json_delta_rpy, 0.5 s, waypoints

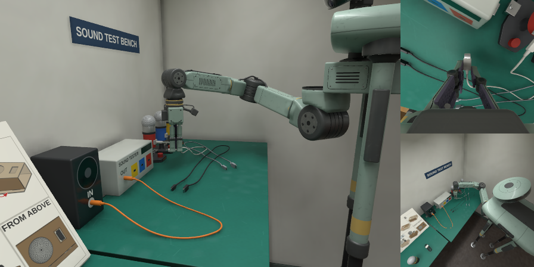R 705 105 886, 0 2 -100, 64 -77 -1, 15. Base. Camera 169 897 1145, 47 -86 -22, -88 -48 -1

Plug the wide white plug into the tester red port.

{"arm": {"position": {"x": 12.4, "y": 53.9, "z": -23.0}, "rotation": {"roll": 0.6, "pitch": 0.8, "yaw": -24.2}, "grip": 0.00}, "base": {"forward": -0.5, "left": 0.3, "turn_left": 0.0}}
